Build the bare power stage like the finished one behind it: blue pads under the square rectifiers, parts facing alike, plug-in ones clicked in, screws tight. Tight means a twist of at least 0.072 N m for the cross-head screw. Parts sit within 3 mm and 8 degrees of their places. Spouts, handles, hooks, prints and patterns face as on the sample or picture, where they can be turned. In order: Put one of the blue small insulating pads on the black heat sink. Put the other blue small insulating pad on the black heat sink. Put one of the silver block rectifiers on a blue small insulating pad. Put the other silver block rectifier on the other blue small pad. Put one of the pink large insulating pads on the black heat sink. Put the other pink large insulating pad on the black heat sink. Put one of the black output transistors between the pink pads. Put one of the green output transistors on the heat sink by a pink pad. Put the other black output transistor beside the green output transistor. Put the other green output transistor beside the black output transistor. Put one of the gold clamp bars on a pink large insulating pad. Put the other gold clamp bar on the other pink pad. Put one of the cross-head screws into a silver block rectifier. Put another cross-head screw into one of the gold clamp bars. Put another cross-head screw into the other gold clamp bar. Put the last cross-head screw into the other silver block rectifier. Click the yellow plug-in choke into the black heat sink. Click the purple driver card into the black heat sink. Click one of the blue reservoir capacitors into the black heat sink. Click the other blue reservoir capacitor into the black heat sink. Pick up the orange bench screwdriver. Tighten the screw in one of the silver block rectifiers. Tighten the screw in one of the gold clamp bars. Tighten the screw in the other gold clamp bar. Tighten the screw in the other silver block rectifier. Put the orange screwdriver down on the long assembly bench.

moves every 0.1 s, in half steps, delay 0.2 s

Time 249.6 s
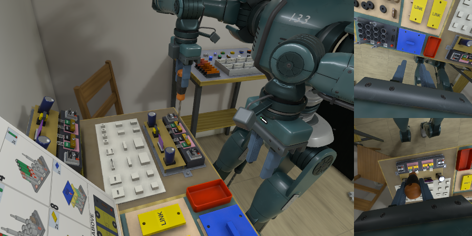C534 R507581418498600499531500405032e489533490 L544582332500600500465500594034e605535289

R498500499499556502500
R498496499499504502500
R498494499499450502500
R499496497499412502500e500500500
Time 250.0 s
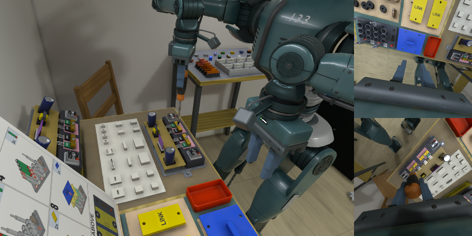C534 R507581418498600500477500403032e489532490 L544583332500600500465500594034e605535289

R501498498500398500500
R500500500500394500500
R500500500500394500500
R500500500500394500500e501500504
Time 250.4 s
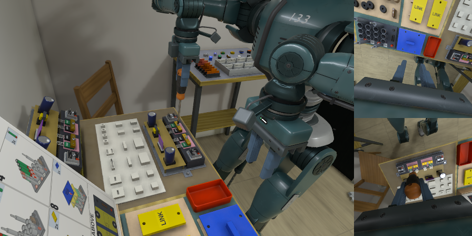C534 R507580417498600499541500409032e489533489 L544582332500600500465500594034e605535289

R500500500500394500500
R500500500500394500500
R500500500500394500500
R500500500500394500500
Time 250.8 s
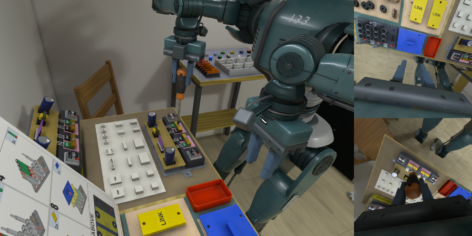C534 R507580417498600498594501466032e490534490 L544582332500600500465500594034e605535289

R501500498500394500500
R501500498500392500500
R500500500500392500500e499502502
R502500501500394500500
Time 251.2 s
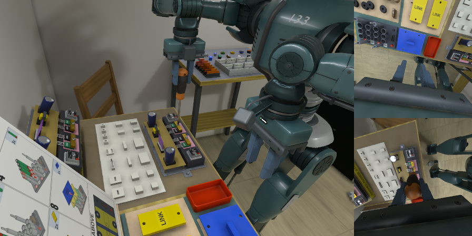C534 R507580417499600498589501545032e489536490 L544582332500600500465500594034e605535289

R502500501500394500500
R500500500500392500500
R499500502500392500500
R499500502500394500500
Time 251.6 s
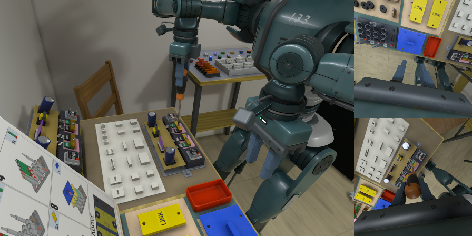C534 R507580417500600499529501596032e489537490 L544583332501600500465500594034e605535289

R500500500500394500500e499498496
R500500500502394501500
R500498500499394502500
R500498500500392500500
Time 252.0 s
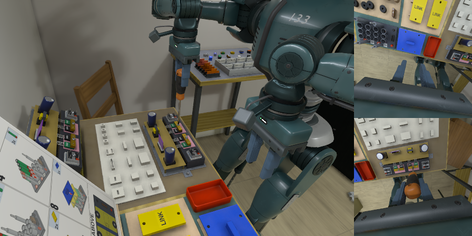C534 R507580417501600500451500587032e489538489 L544582332501600500465500594034e605535289

R499500502500392500500
R500502500500400500500
R500506500500440500500
R500508500500486500500
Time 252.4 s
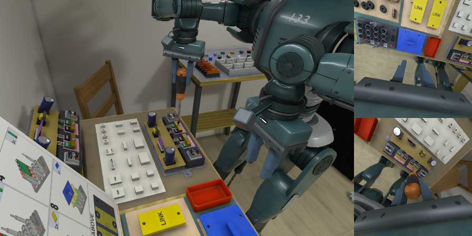C534 R507580418500600500403500524032e489540488 L544582332500600500465500594034e605535289

R500506500499540502500
R500504500499580502500
R500504500500600500500e500492506
R498504499500604500500
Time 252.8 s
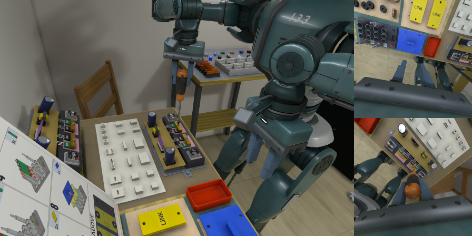C534 R507581418499600501404499528032e489540488 L544582332500600500465500594034e605535289

R501504498500604500500
R501504498498604499500
R500504500498604499500
R500504500498604499500
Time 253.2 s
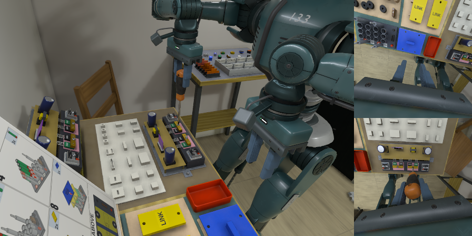C534 R507581417500600501450499586032e489539488 L544583332500600500465500594034e605535289

R501504498498604499500
R501504498498604499500
R499504497498604499500e501492504
R499504497498604499500
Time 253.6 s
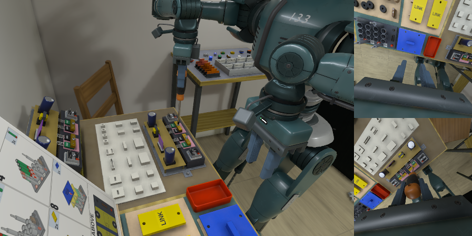C534 R507581417500600500525500597032e489539489 L544582332500600500465500594034e605535289

R499504497497604501500
R501504498497602501500
R499504497497604501500
R499504497497604501500
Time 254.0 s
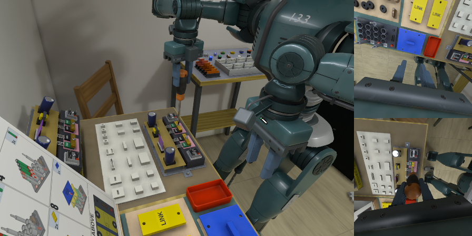C534 R507581417500600499585501553032e489537490 L544582332500600500465500594034e605535289

R499504497497604501500
R498504499497604501500e501494503
R498504499497602501500
R498504499497602501500
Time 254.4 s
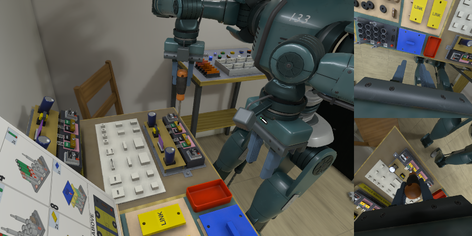C534 R507581417499600499598501478032e489537489 L544582332500600500465500594034e605535289

R499504497497604501500
R499504497499606502500e499490502
R498504499499604502500
R498504499497596501500
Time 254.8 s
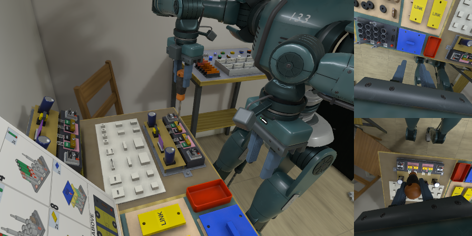C534 R507581417498600499555500416032e489536490 L544582332500600500465500594034e605535289

R498504499497560501500
R498504499499524502500
hold
hold
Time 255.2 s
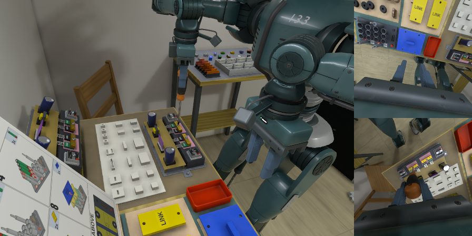C534 R507581418498600500504500400032e489534489 L544582332500600500465500594034e605535289

R498504499497540501500
R499506502497578501500
R499506502498592499500
R498506499500594500500
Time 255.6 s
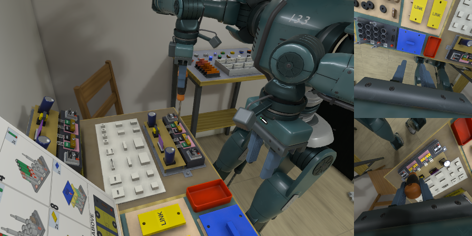C534 R507581418498600500484500401032e489534489 L544582332500600500465500594034e605535289

R498506499500596500500
R500506500500590500500
R500506500500558500500
R500506500500522500500
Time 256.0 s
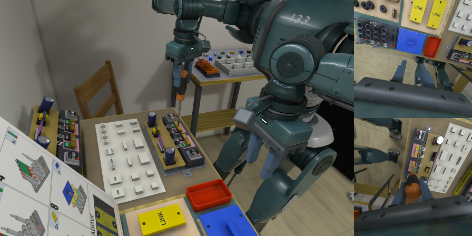C534 R507581418499600500425499434032e489533489 L544582332500600500465500594034e605535289

hold
hold
R499504502498490499500
R497500501498478499500
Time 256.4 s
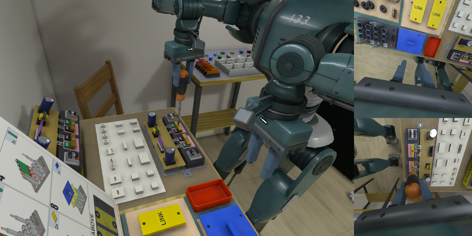C534 R507581418498600501416499446032e489533489 L544582332500600500465500594034e605535289

R498492499500476500500
R501484498500478500500
R506480489499474502500e499482489
R509484478499470502500
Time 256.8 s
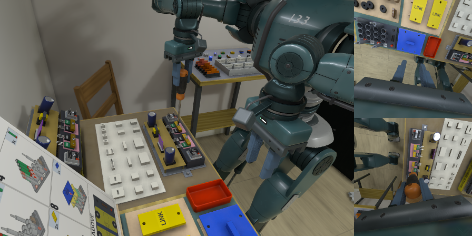C534 R507580418499600500425499434032e489533490 L544582332501600500465500594034e605535289

R514490462500466500500
R518496449500466500500
R523500442500466500500
R522500444500466500500
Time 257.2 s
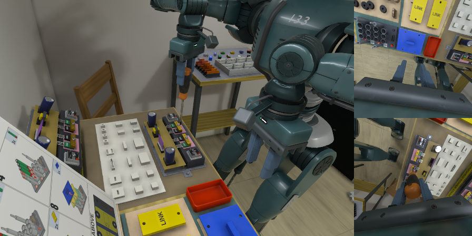C534 R509577411498600500443499418032e489530484 L544582332500600500465500594034e605535289

R516502457500466500500
R510504474498462499500
R506502487498438499500
R501500496500412500500
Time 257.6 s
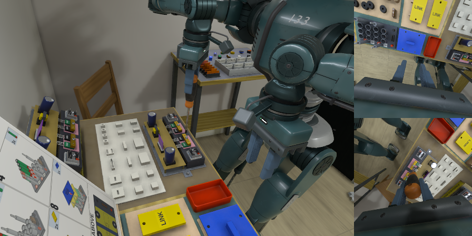C534 R513578401498600500466499406032e488530471 L544582332500600500465500594034e605535289

R500500500500400500500
R500500500500398500500
R500500500499396502500
R500500500499396502500
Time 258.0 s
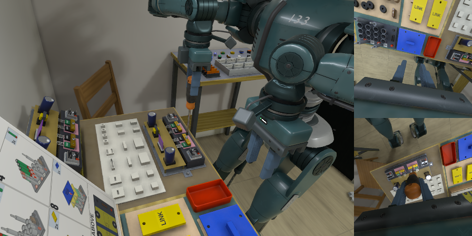C534 R514578400499600499531499405032e488532469 L544582332500600500465500594034e605535289

R500500500500396500500
R500500500502398501500
R500500500500396500500
R501500498500396500500e500500500
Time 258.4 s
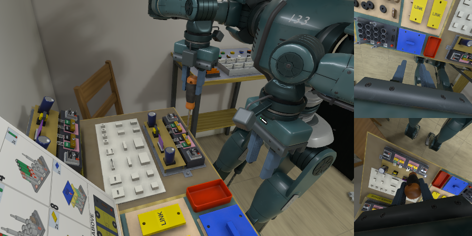C534 R514578400499600498589500455032e488535469 L544582332500600500465500594034e605535289

R500500500500396500500
R502500501500396500500
R500500500500396500500
R500498500500396500500
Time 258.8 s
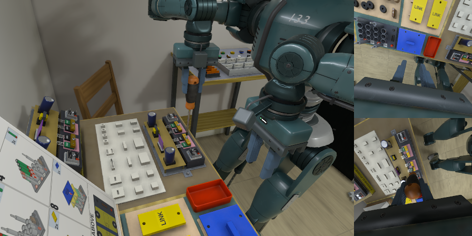C534 R514578400499600498595501532032e488535469 L544582332500600500465500594034e605535289

R500500500500396500500
R502500501500396500500
R500500500500396500500
R500500500499396502500e501476503
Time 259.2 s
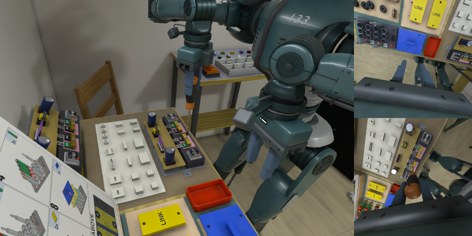C534 R514578400500600499544501590032e488537469 L544583332501600500465500594034e605535289

R499500502499396502500 Le500498500
R499498502502396501500
R500500500502398501500
R500502500500396500500
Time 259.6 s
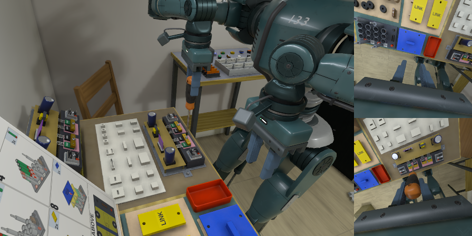C534 R514578400500600499467501595032e488535469 L544582332500600500465500594034e605536289

R500498500500394500500
R499498502500396500500
R500500500500396500500
R500500500500404500500
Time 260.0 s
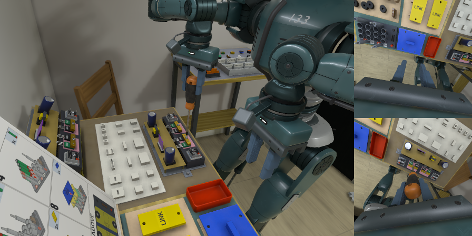C534 R514578400499600500410500543032e488536469 L544583332501600500465500594034e605535289

R500500500500442500500
R500500500500480500500
hold
hold
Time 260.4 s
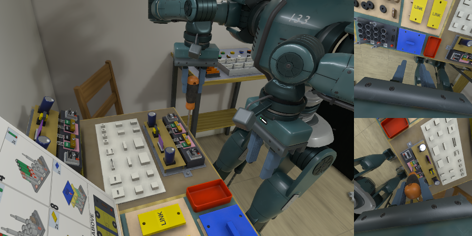C534 R514578400499600500401499489032e488538468 L544582332500600500465500594034e605535289

R500504500
R500508500
R500512500
R500512500502506501500
